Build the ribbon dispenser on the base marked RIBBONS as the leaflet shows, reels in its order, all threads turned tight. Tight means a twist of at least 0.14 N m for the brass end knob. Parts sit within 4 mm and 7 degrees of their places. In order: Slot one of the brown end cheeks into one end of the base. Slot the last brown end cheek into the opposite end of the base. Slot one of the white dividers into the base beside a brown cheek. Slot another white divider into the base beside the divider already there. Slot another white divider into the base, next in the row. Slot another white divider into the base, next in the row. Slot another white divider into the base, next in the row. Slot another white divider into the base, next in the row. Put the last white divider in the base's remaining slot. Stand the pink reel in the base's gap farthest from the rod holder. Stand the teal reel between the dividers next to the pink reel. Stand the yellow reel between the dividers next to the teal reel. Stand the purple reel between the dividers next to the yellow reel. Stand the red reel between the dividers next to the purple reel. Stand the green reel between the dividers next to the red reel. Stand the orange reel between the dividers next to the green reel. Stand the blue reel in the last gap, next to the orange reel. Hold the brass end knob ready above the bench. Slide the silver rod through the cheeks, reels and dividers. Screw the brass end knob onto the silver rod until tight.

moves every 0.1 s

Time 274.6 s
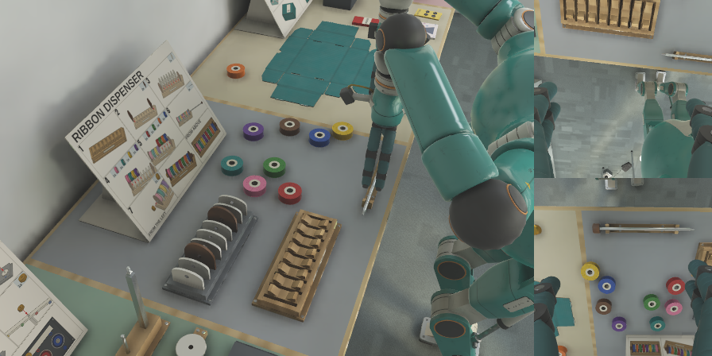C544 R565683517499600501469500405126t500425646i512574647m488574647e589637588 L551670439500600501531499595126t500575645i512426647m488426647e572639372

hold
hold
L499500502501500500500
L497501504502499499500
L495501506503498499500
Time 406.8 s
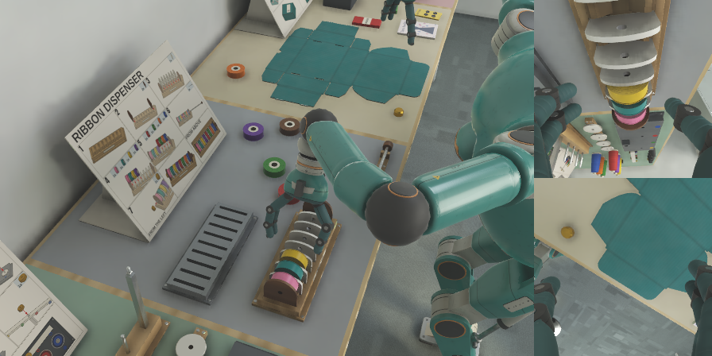C544 R591698608500600500471500596126t500425646i512574647m488574647e665649622 L513719436483590460587495451088t500552645i512446646m488449646e548655389

L489485545517493494500
L488495551519492493500e487500522
L488499552520492493500
L489500552521492495500
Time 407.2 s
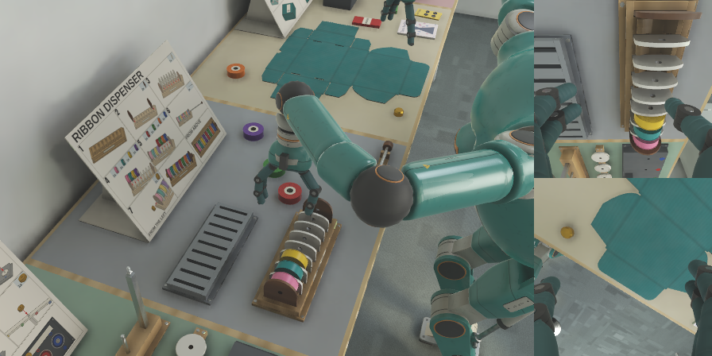C544 R591698608500600500470500596126t500425646i512574647m488574647e665650622 L509715454494598481591498459088t500552645i512446646m488449646e543655398

L489500551521492496500
L488500551521492496500
L489501552521492497500
L489501552522492498500e493512513
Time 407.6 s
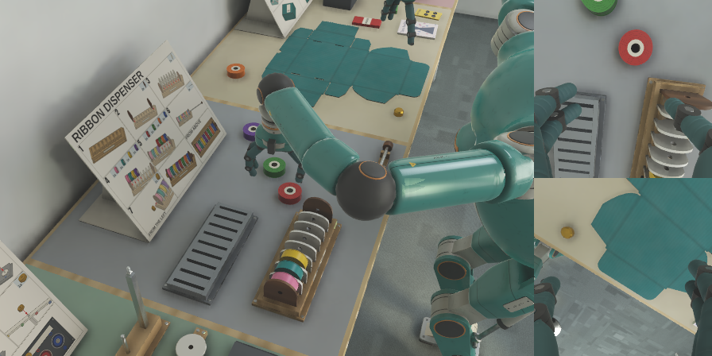C544 R591698608500600500471500596126t500425646i512574647m488574647e665650622 L504715480501599515596503472088t500552645i512446646m488449646e538660405

L489501551522492498500e494513512
L489501551522492499500e494513513
L490502551522492500500
L490501552522492501500
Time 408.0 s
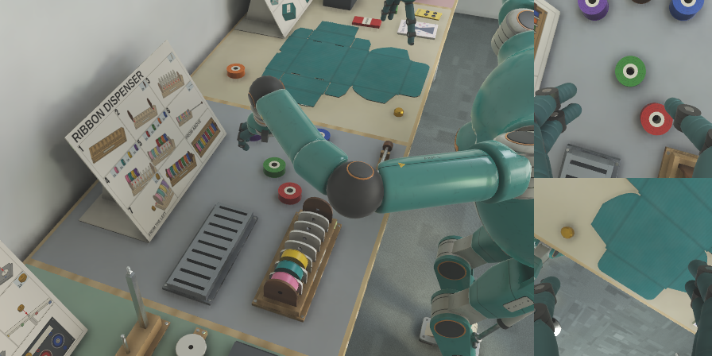C544 R591698608500600500471500596126t500425646i512574647m488574647e665649622 L499715504500589546599508486088t500552645i512446646m488449646e536666411

L490503552521492501500
L489502552522492502500
L490502552522492503500
L491505551521492504500e497522519
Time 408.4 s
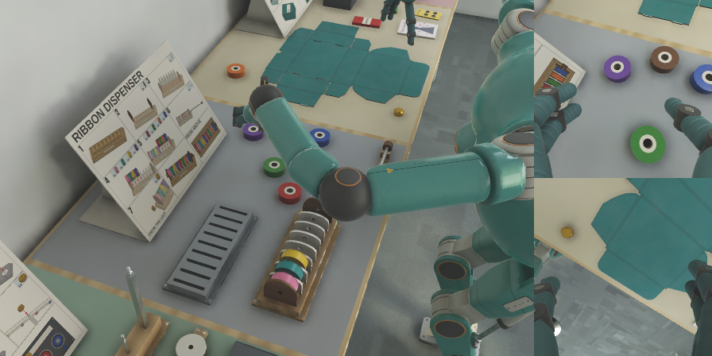C544 R591698608500600500471500596126t500425646i512574647m488574647e665649622 L495715527492570571599511500088t500552645i512446646m488449646e534676419

L491508550520493505500e498523522
L493519542518494504500e500529522
L495529533514495503500
L497532519508497503500
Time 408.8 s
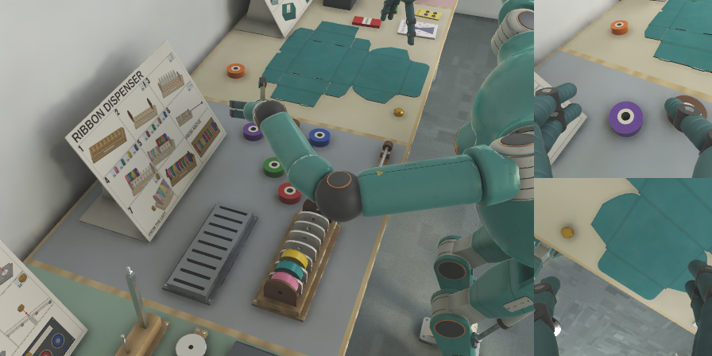C544 R591698608500600500471500596126t500425646i512574647m488574647e665649622 L491722546482550585598514513088t500552645i512446646m488449646e534687429

L499527507503498502500
L500515501501499501500
L500506500
hold
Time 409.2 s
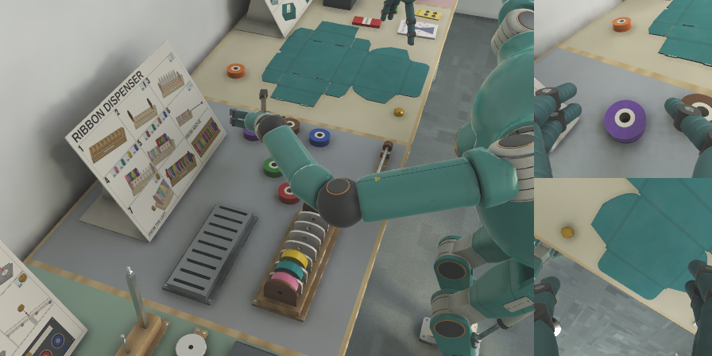C544 R591698608500600500471500596126t500425646i512574647m488574647e665649622 L490729548479547586598516515088t500552645i512446646m488449646e535693430

hold
L499509503
L498517505
L498522506
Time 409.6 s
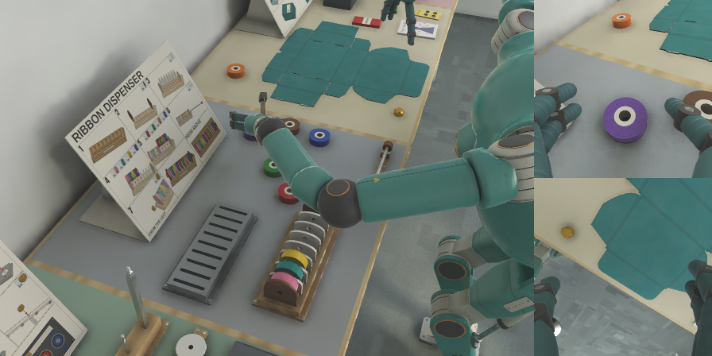C544 R591698608500600500471500596126t500425646i512574647m488574647e665649622 L490733549479547586598516515088t500552645i512446646m488449646e535695432

L498521504
L500520503
L500516501
L500509501
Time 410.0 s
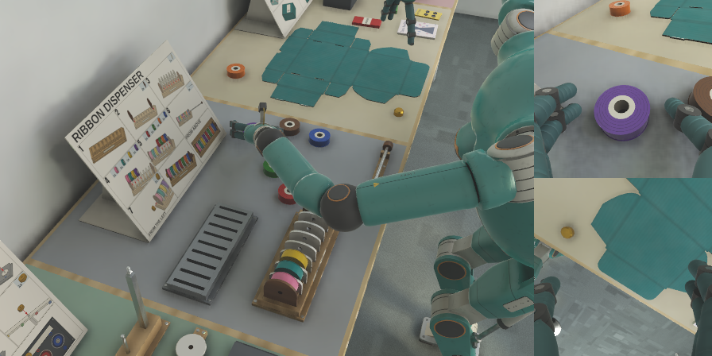C544 R591698608500600500471500596126t500425646i512574647m488574647e665649622 L490741550480547586598516515088t500552645i512446646m488449646e537701435

hold
hold
Lt500501500m500509500
Lt500497500m500520500
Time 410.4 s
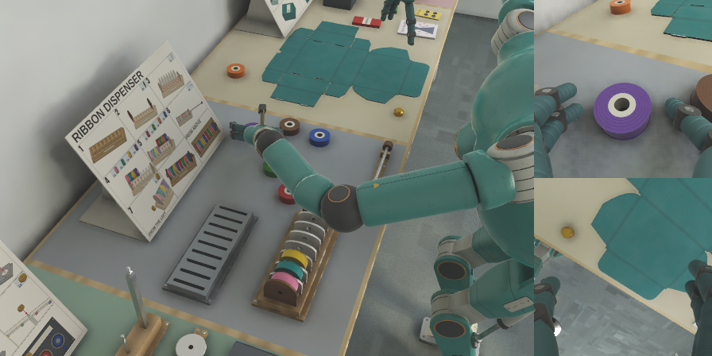C544 R591698608500600500471500596126t500425646i512574647m488574647e665649622 L489742550479547586598515515086t500552645i512446646m488453646e537702435

Lt500480500
hold
hold
Lm500503500
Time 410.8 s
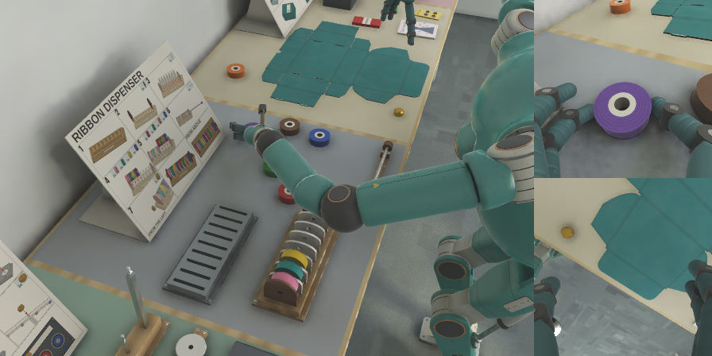C544 R591698608500600500471500596126t500425646i512574647m488574647e665649622 L490742550479547586598516515063t500536646i512446646m488465647e537702435

Lm500506500
Lm500510499
Lm500513498
Lm500516497
Lm500517496
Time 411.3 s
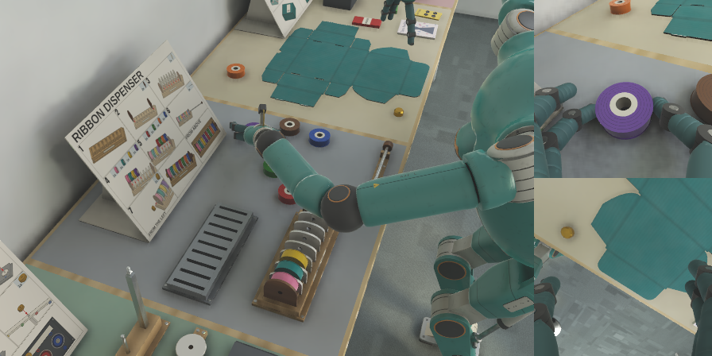C544 R591698608500600500471500596126t500425646i512574647m488574647e665649622 L489742550479547586598516515064t500538646i512446646m488468647e537702435

Lm500517496
L500498500
L500487500
L500473500e493480495
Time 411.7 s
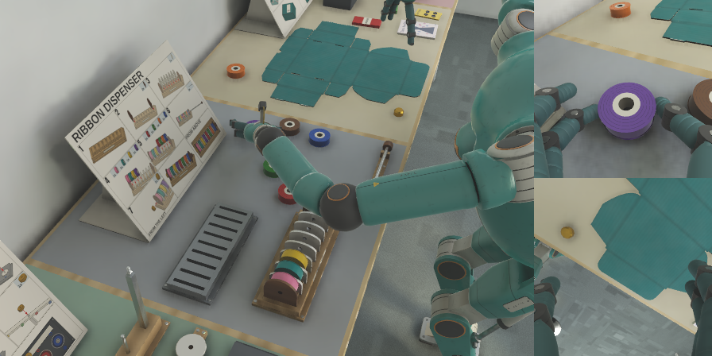C544 R591698608500600500471500596126t500425646i512574647m488574647e665649622 L490740550479547586598516515064t500540646i512446646m488471646e537700435

L499459500e491471494
L500450498e492467492
L502448490496502499500e493464488
L505453478491504498500e495463482
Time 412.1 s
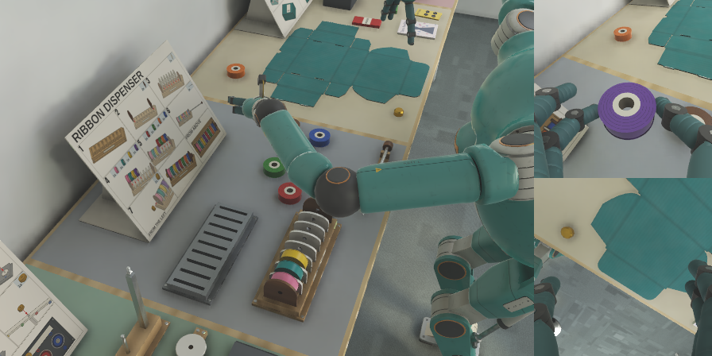C544 R591698608500600500471500596126t500425646i512574647m488574647e665649622 L490720548480549585598516514065t500540646i512446646m488471646e533686431

L508469464486506496500e497467478
L510484453481507496500
L512495447478508496500
L513497446478509497500
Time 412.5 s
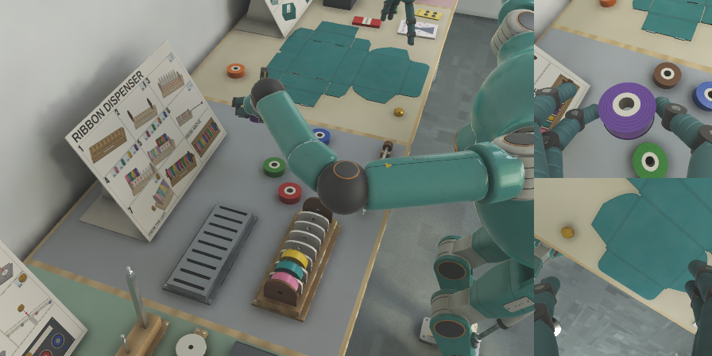C544 R591698608500600500471500596126t500425646i512574647m488574647e665650622 L495712526492572568599512499065t500540646i512446646m488471646e533673421

L513499447478509497500
L512500447477509498500
L512499447477509499500e505477487
L513499447478509500500
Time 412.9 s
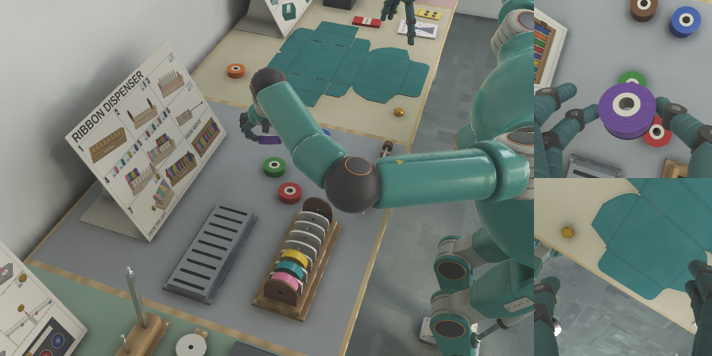C544 R591698608500600500471500596126t500425646i512574647m488574647e665649622 L501711503500591542598508483065t500540646i512446646m488471646e535664413

L513500446477509501500
L513501446477508501500
L513500447477508502500
L514500448477509503500
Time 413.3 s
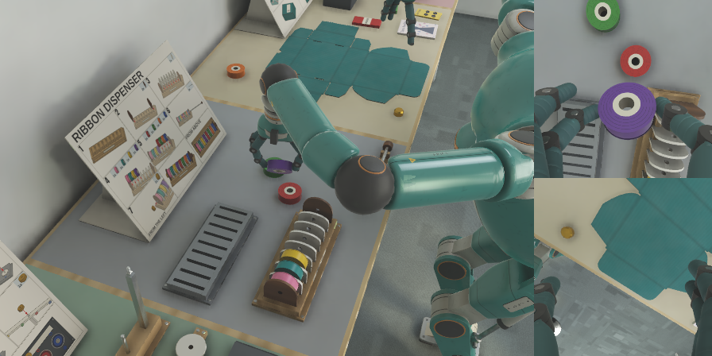C544 R591698608500600500471500596126t500425646i512574647m488574647e665649622 L507711479500599511595503470065t500540646i512446646m488471646e538658406

L514500448478509504500e509487485
L514500447478509504500e510487484
L514501447478509505500e510490484
L514502448478508506500
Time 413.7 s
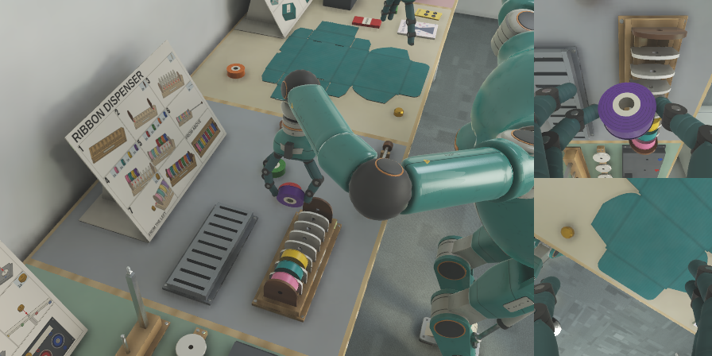C544 R591698608500600500471500596126t500425646i512574647m488574647e665649622 L512711456492597479591499458065t500540646i512446646m488471646e543653399

L513506450480508506500
L512512454482507506500
L509517468487505504500
L505519484493503502500
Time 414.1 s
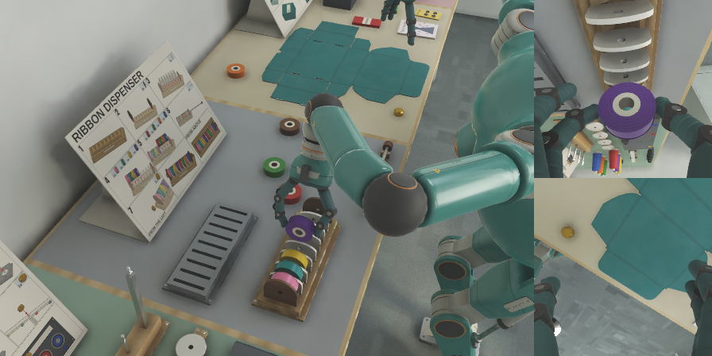C544 R591698608500600500471500596126t500425646i512574647m488574647e665649622 L517717439482590459587495450065t500540646i512446646m488471646e547653391

L502514494497501501500
hold
hold
hold
L498500501
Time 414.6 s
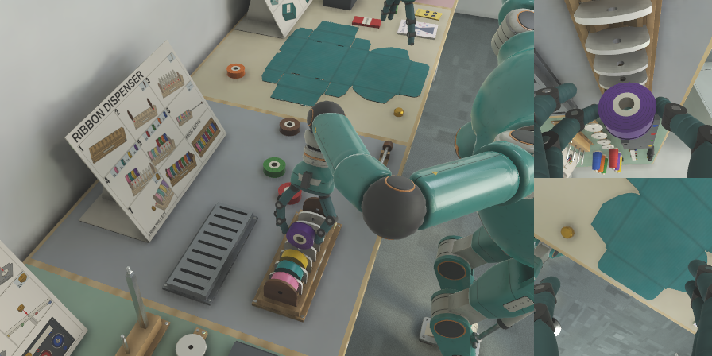C544 R591698608500600500471500596126t500425646i512574647m488574647e665649622 L517719438481589458587495450065t500540646i512446646m488471646e547655391

L496501502499500500500
L497504501
L499508501
L500512500
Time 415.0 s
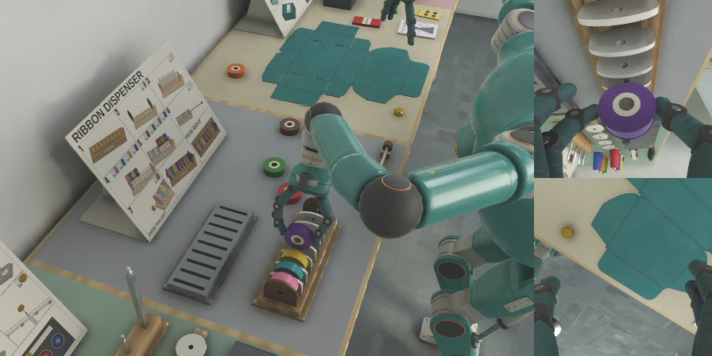C544 R591698608500600500471500596126t500425646i512574647m488574647e665649622 L516721438481588457587495450065t500540646i512446646m488471646e546656392

L500515500
L500520500
L500522500e498506503
L500518500
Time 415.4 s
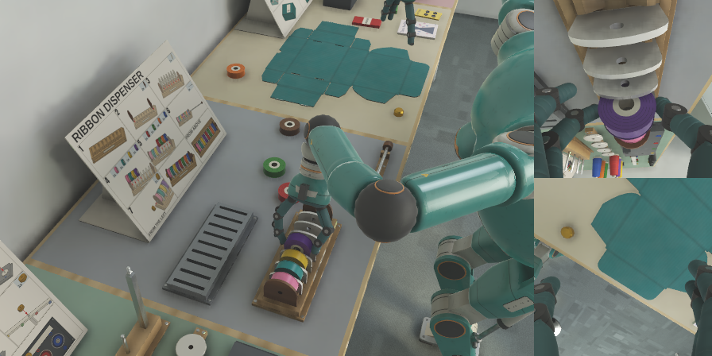C544 R591698608500600500471500596126t500425646i512574647m488574647e665649622 L516729438481588457587494450065t500540646i512446646m488471646e545659393

L500511501
L501507500
L500505500
L500503500
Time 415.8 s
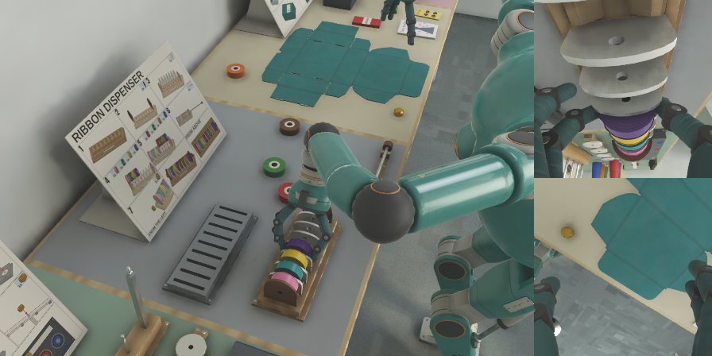C544 R591698608500600500471500596126t500425646i512574647m488574647e665649622 L516733438481588457587495450065t500540646i512446646m488471646e544660394

hold
hold
Lt500510500m500490500
Lt500524498m500478501
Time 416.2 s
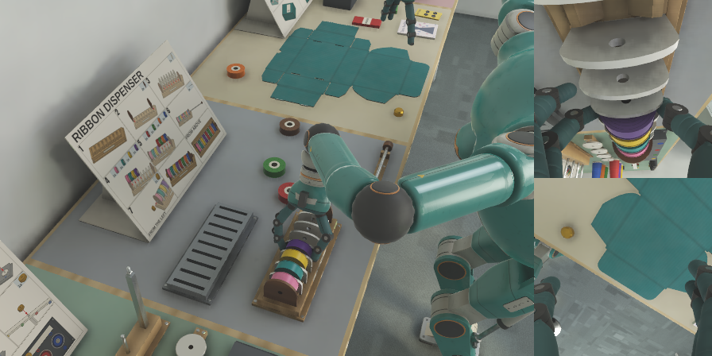C544 R591698608500600500471500596126t500425646i512574647m488574647e665649622 L516733438481588457587495450070t500544646i512446646m488468647e544660394

Lt500529495m500478500
Lt500513498m500478499
Lt500496501m500492499
Lt500489502m500499499
